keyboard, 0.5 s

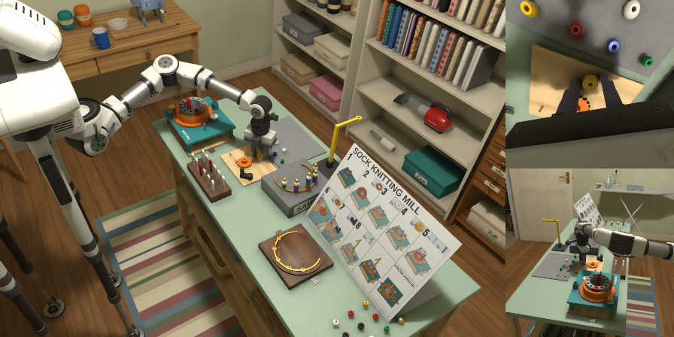R 24 1059 1173, 0 100 0, 90 0 -44, 35. Base. Camera 1083, 0 69 72, 100 0 0

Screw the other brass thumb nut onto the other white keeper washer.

> r3 x20
